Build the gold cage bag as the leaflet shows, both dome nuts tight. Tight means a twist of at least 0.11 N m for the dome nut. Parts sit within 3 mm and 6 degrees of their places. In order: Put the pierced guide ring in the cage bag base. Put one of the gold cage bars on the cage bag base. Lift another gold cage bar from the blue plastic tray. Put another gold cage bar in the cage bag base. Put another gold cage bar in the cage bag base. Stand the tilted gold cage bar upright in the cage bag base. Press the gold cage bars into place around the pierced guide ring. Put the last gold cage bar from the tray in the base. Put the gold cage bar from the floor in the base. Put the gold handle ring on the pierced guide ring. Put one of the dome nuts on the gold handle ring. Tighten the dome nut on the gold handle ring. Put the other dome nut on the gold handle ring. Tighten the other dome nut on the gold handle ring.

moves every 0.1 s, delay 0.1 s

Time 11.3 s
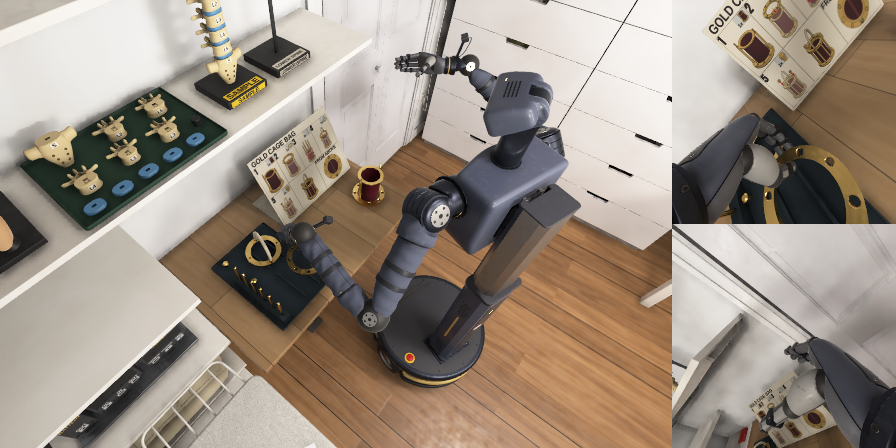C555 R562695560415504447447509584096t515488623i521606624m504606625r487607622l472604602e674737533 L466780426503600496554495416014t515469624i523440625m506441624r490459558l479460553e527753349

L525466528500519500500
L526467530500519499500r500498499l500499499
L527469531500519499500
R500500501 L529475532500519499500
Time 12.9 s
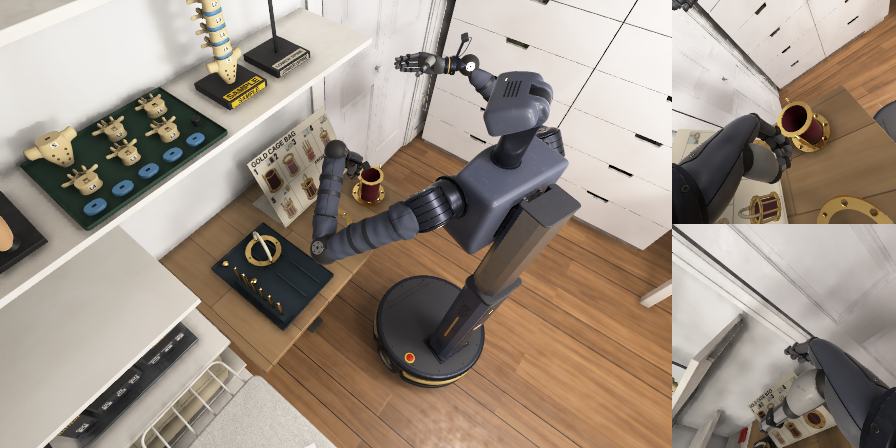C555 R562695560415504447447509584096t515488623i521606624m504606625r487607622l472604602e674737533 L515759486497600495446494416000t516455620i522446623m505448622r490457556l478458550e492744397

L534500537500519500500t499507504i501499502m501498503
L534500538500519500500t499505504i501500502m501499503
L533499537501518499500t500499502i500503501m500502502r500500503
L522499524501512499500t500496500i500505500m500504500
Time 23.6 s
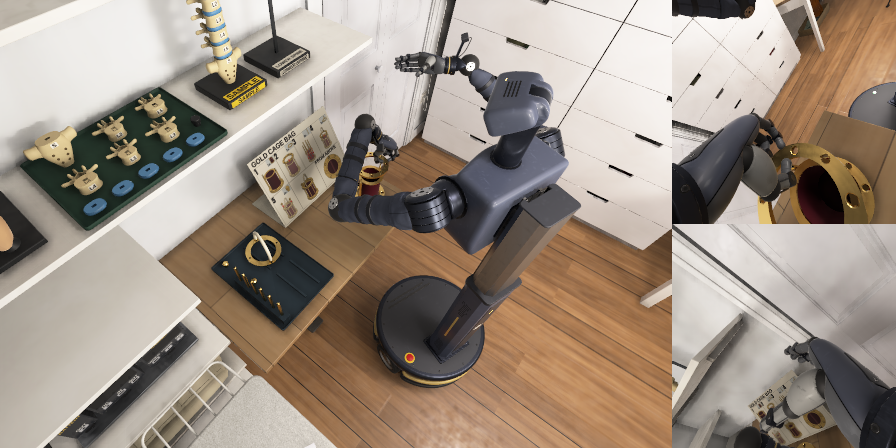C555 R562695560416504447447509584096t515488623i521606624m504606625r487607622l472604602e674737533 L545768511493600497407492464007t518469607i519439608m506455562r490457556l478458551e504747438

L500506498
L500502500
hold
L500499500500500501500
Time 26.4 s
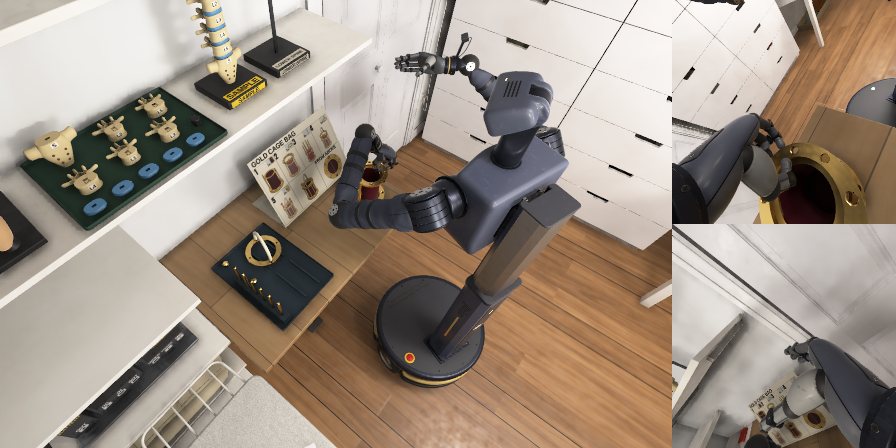C555 R562695560415504447447509584096t515488623i521606624m504606625r487607622l472604602e674737533 L545776510492600496408491463008t518469607i519438609m506455562r490457556l478458551e505750434

Lt500504500i500496499
L500499499t499508500i499491499m500501504r500501504l500501503
L500492499t499506499m500501506
L500483500m500499507r500502507l501502506
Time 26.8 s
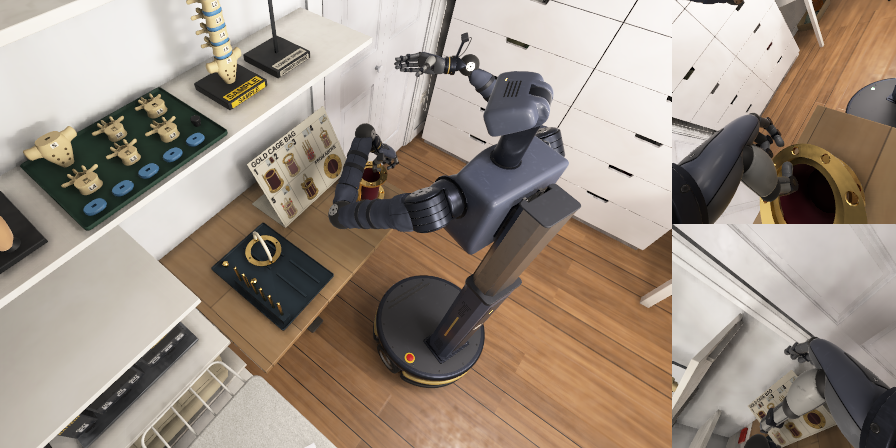C555 R562695560416504447447509584096t515488623i521606624m504606625r487607622l472604602e674737533 L545776510492600496408491463017t517476607i518432608m506456565r490458558l478459552e505750434

L500477500i499498500m500500506r500501504l501501503
L500476500m500500505l500500503
L500479500m500501504r500500502l500500502
L500484500t500499500
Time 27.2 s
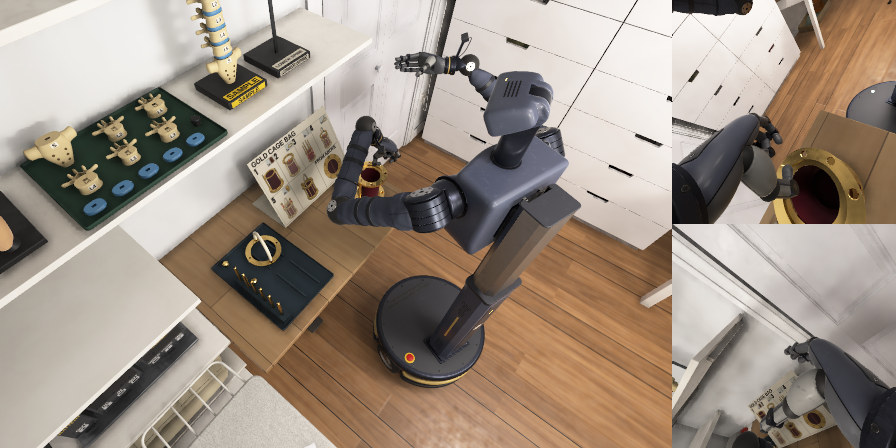C555 R562695560415504447447509584096t515488623i521606624m504606625r487607622l472604602e674737533 L545767510492600496408491463021t517478606i517428607m506456572r490459563l478460557e503747437

L500492500r500500502
L500497500r500500502l501500501
hold
hold
Lt500501501i500499502
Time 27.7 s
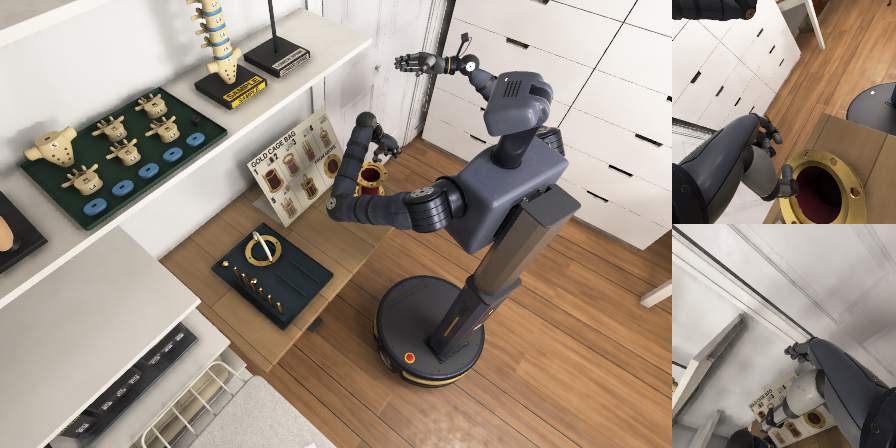C555 R562695560415504447447509584096t515488623i521606624m504606625r487607622l472604602e674737533 L545763510492600496408491463020t517478606i517428607m506457574r490460566l479460559e503745438

Lt500505508i498492510
Lt502517516i498480516
Lt500528516i499473514l500501501
Lt500528508i501479506
Lt497517501i501489500
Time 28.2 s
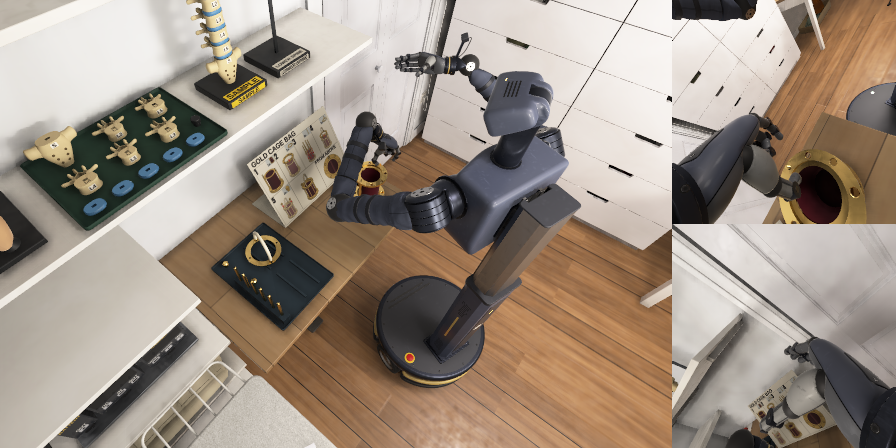C555 R562695560415504447447509584096t515488623i521606624m504606625r487607622l472604602e674737533 L545763510492600496408491463047t518494623i514407624m506457574r490460566l479460559e503745438

Lt497508498i500495499
Lt498503499
hold
hold
L500491500t500491501i500508501
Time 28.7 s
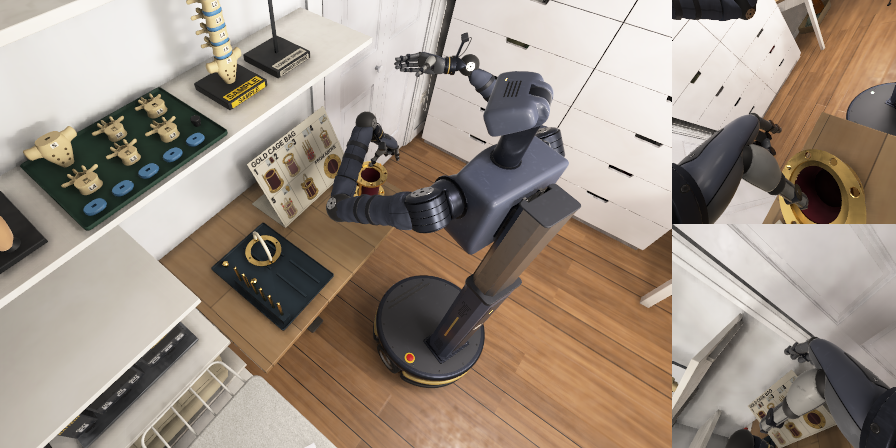C555 R562695560415504447447509584096t515488623i521606624m504606625r487607622l472604602e674737533 L545763510492600496408491463071t515512623i515396624m506457574r490460566l479461560e503745438

L500482500t500488501i500512501
L500473500t500487501i500511500
L500470500t500487500i500506499
L500474500t500487500i500508499
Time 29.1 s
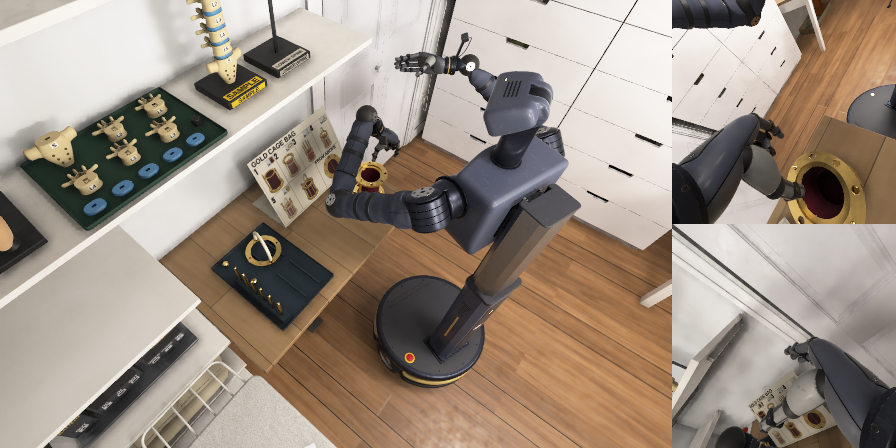C555 R562695560415504447447509584096t515488623i521606624m504606625r487607622l472604602e674737533 L545755510492600496408491463052t515499624i515409626m506457574r490460566l479461560e502743440

L500482500t500488500i500512500
L501491500t500488500i500512500
Lt500499500i500502500
L500500500t501491499i501508499m500500499r500500499l500500499
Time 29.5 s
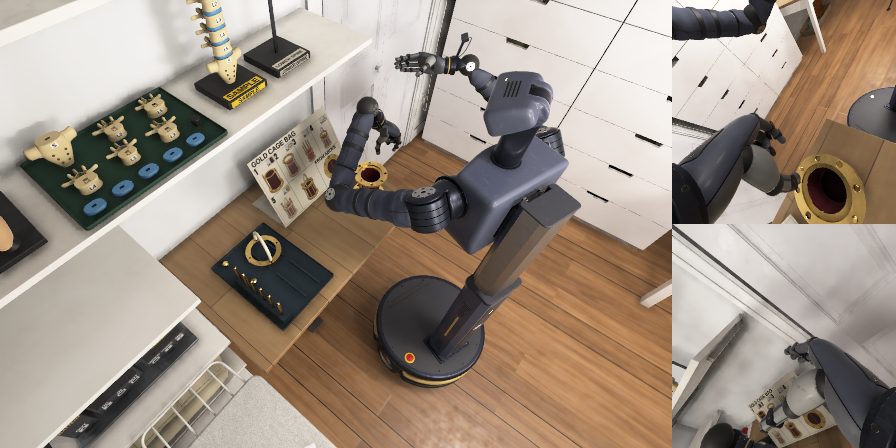C555 R562695560415504447447509584096t515488623i521606624m504606625r487607622l472604602e674737533 L545748510492600496408491463031t515484624i515421625m506457574r490460566l479461560e501739443

Lt500498500i500504500m500500501r500500501l501500500
Lt500497500
Lt500496500i500504500m500500501r500500501
Lt500499500i500501500 B495500500
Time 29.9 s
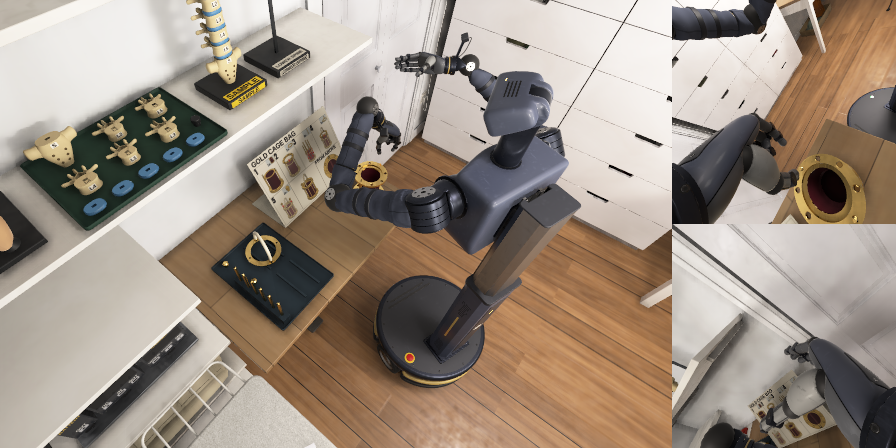C555 R562695560415504447447509584096t515488623i521606624m504606625r487607622l472604602e674737533 L545748510492600496408491463026t515481624i515425625m506457575r490460566l479461560e501739443

Lt500493499i500508499m500500499r500500499l500500499 B483500500
Lt500502500i500498500m500500499l499500500 B469500502
Lm499500500 B461500506
Lm500500501 B463499507
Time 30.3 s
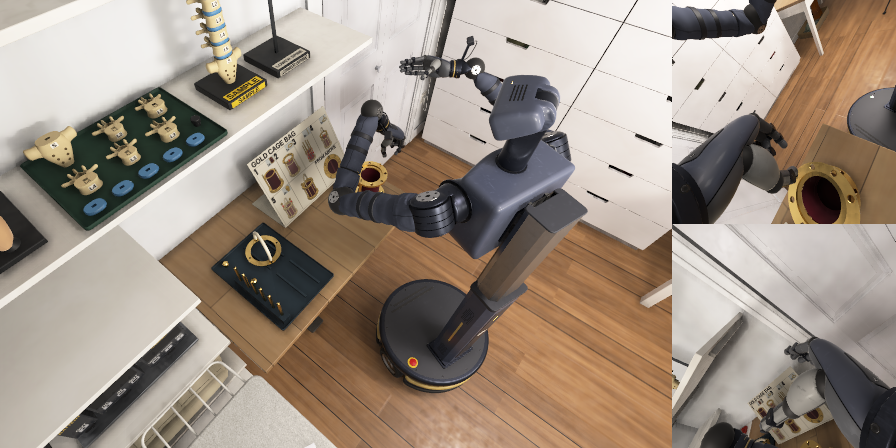C555 R567696555415504448448509585096t515488623i521606624m504606625r487607622l472604602e679737527 L550749504492600496407491464021t515478624i515429625m506457574r490460566l478461559e505739439

Lr500500501l501500500 B475499506
L497502503
hold
hold
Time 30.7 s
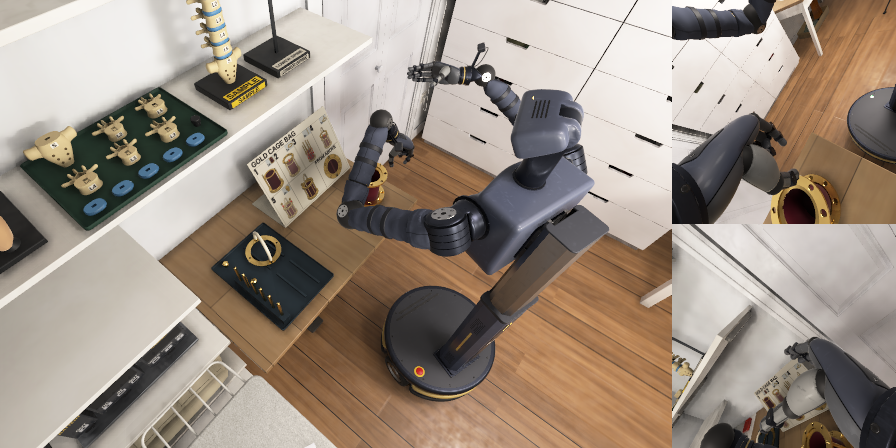C555 R571694544416504446447508584096t515488623i521606624m504606625r487607622l472604602e683737518 L554748494492600497408491462025t515481624i516426625m506457575r490460566l479461560e511739428

hold
hold
hold
hold
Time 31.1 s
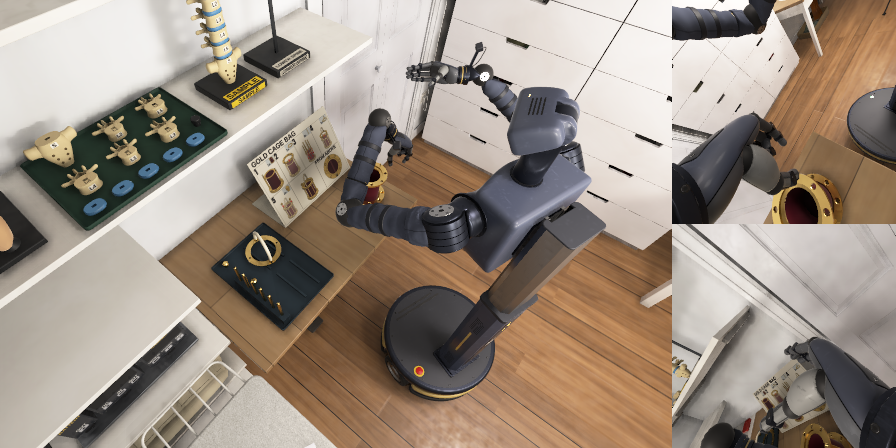C555 R571695545416504447447508584096t515488623i521606624m504606625r487607622l472604602e683737519 L555748494492600496408491463025t515481624i516426625m506457575r490460566l479461560e510739428

hold
hold
hold
R501497498 L501497498 B500500500
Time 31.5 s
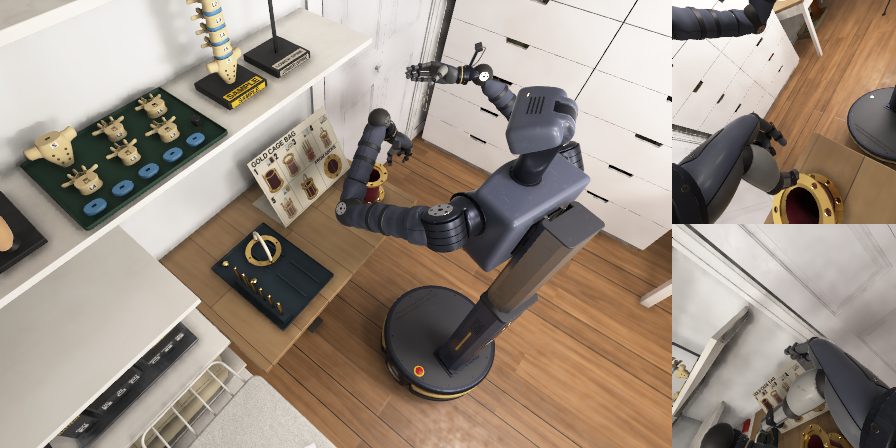C555 R571695546415504447447509584096t515488623i521606624m504606625r487607622l472604602e684737518 L554749495492600496408491463025t515481624i516426625m506457575r490460566l479461560e511739429

R500493499e500493500 L500493499e500493500
R499486501e500485500 L500486501e500485500
R500478500e500479500 L500479501e500479501
R501473499e499476502 L500473499e500476502
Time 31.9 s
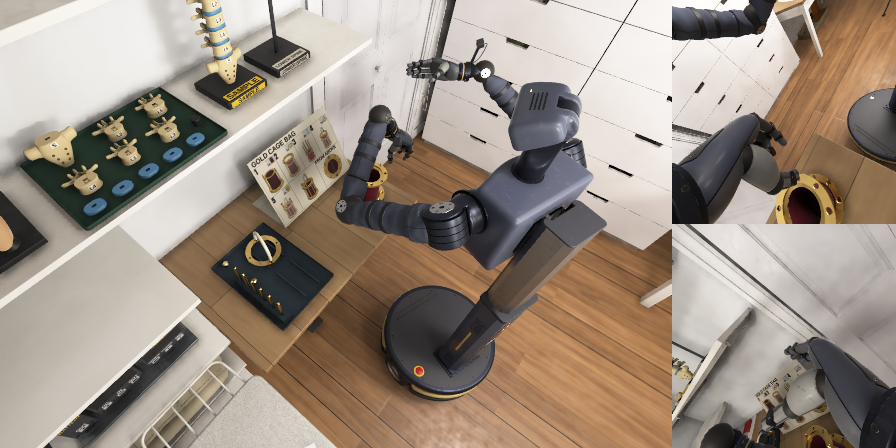C555 R571691546415504447447509584096t515488623i521606624m504606625r487607622l472604602e684734519 L554744495492600496408491463025t515481624i516426625m506457575r490460566l479461560e510736429

R501473499e499476502 L500473499e500477502
R500478500e500479501 L500477499e500479501
R499482500e500481500 L500481500e500481500
R500482500e500481499 L500482500e500481499
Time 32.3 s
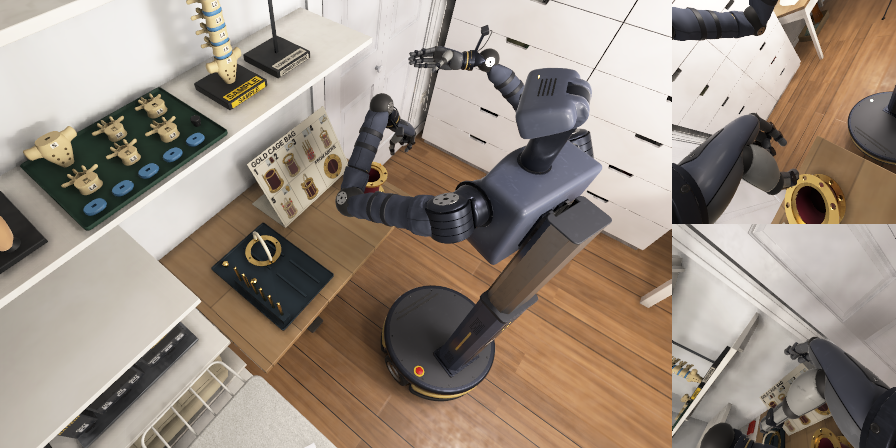C555 R571680546415504447447508584096t515488623i521606624m504606625r487607622l472604602e683724519 L554733495492600496408491463025t515481624i516426625m506457575r490460566l479461560e510726429

R500481500e500480499 L500481500e500480499
R500479499e500479500 L500480500e500479499
R500482499e501481499 L500482500e500480499
R500489500e501486498 L500489500e500486498
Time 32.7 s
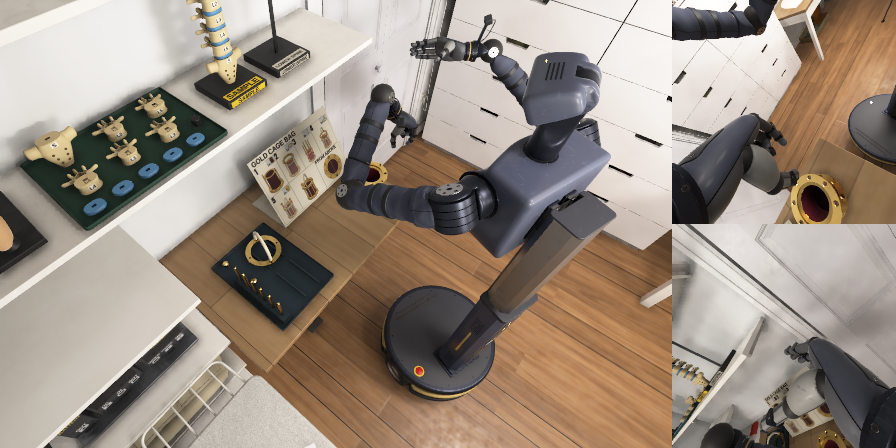C555 R571672546416504447447508584096t515488623i521606624m504606625r487607622l472604602e683715519 L554725495492600496408491463025t515481624i516426625m506457575r490460566l479461560e510717429

hold
L500500500
hold
hold
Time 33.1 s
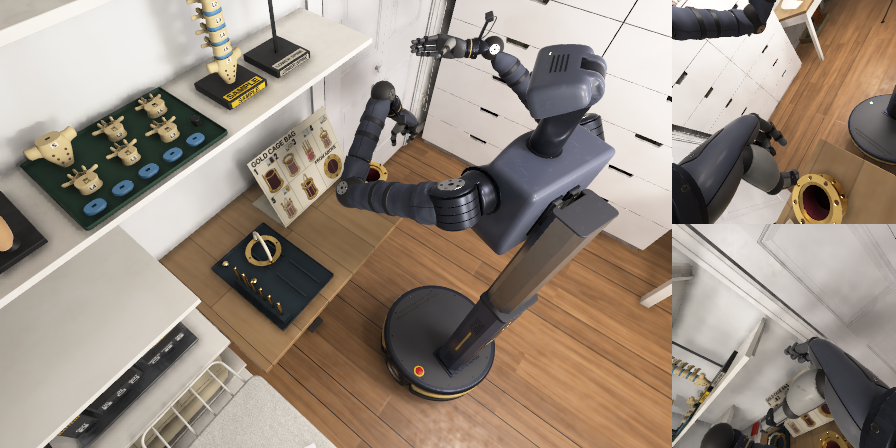C555 R571670546415504447447509584096t515488623i521606624m504606625r487607622l472604602e684712518 L554724495492600496408491463025t515481624i516426625m506457575r490460566l479461560e511714429

hold
L492500489500492500500t500499500
L482501479500484499500t500493499i500506499m500500499r500500499l500500499
L473502469499476498500t500497500i500502500l500499500
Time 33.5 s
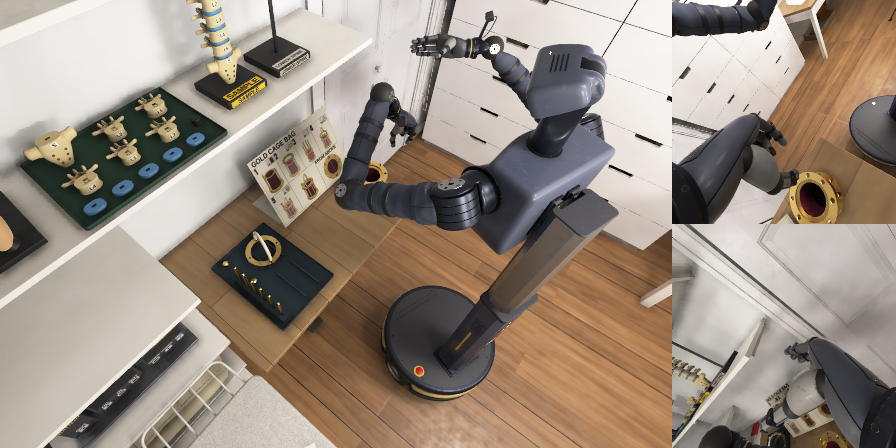C555 R571670546415504447447509584096t515488623i521606624m504606625r487607622l472604602e684712518 L552724492492600496411491456024t515480624i516426625m506457575r490460566l479461560e509714427

L468502462499472498500t500495500i500504500
L466502459499470498500t501488498i501511498m500500497r500500498l500500498
L466502459499469498500t500499500i500502500m500500501r500500501l500501500
L467502460498469498500t500491498i500509498m500500499r500500499l500500499
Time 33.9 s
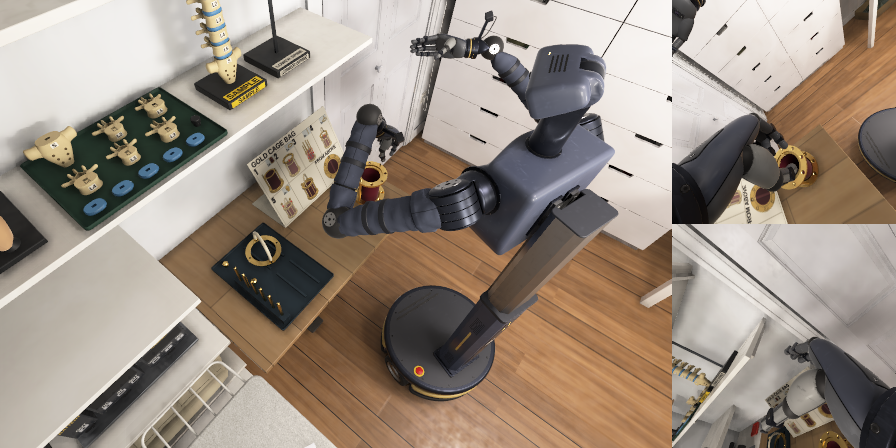C555 R571670546416504447447509584096t515488623i521606624m504606625r487607622l472604602e684712518 L539725476498600493436493424010t516471623i516435624m506457572r490460565l479461558e502717404

L467502460498469498500t499507501i499494501m500500502r500500501l500500501
L466502460498469498500e496486433
L467502461499470498500r500500501e500481434
L473502468499475499500t500503501e501477443
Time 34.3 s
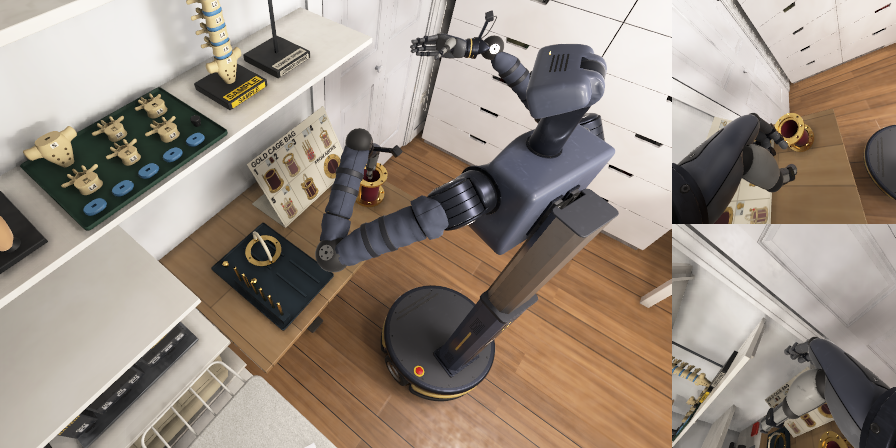C555 R571670546416504447447509584096t515488623i521606624m504606625r487607622l472604602e684712518 L526725459505600492477493403017t515475624i515431625m506457574r490460566l478461559e498714375

L479501475500481499500e501469452
L483500480501485498500e502462456
L484500481501486498500e506470462
L483500480501484498500
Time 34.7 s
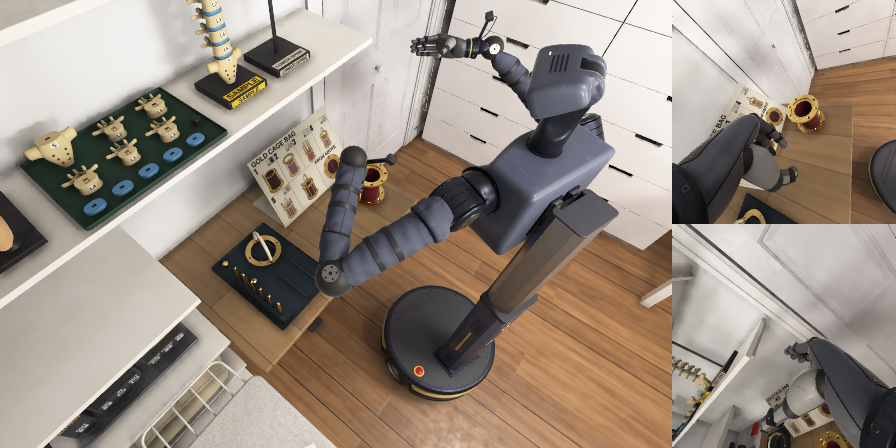C555 R571670546416504447447508584096t515488623i521606624m504606625r487607622l472604602e684712518 L517726448509599495505495400019t515477625i515429625m506457574r490460566l478461559e500701352

L481501476502482497500
L479501473502481497500
L475501469502478497500
L470501464502473496500
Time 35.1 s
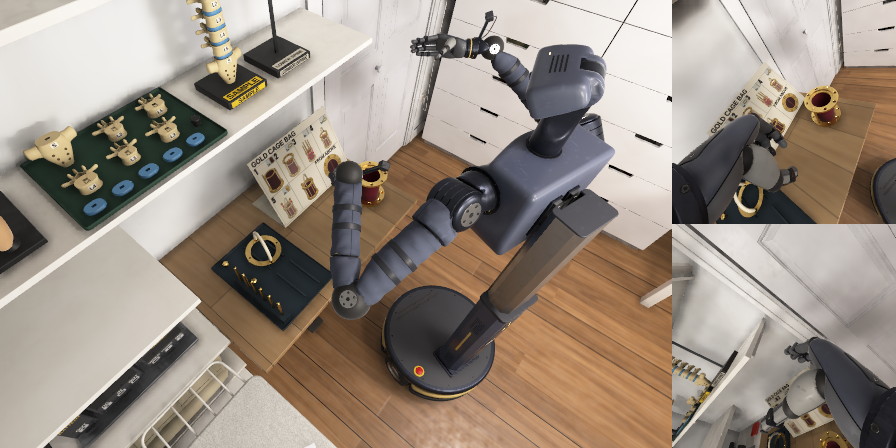C555 R571670546416504447447509584096t515488623i521606624m504606625r487607622l472604602e684712518 L509726438514599502531498405019t515477625i515429625m506457574r490460566l478461559e510708341

L467503459502470495500
L467504457503469495500
L467508457503469495500
L467512457503469495500
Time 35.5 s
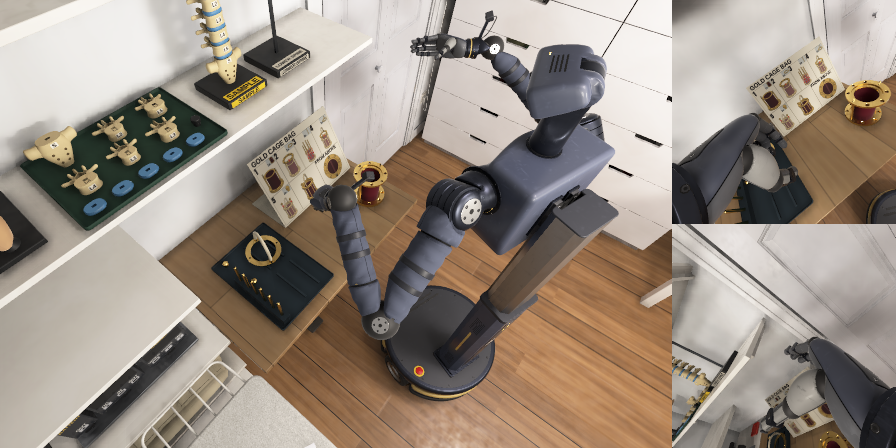C555 R571670546416504447447508584096t515488623i521606624m504606625r487607622l472604602e684712519 L496726421517597515568499427019t515477625i515429625m506457574r490460566l478461559e528722334

L468517458504469497500
L470522458506470499500
L472528458508471500500
L473533458509470501500
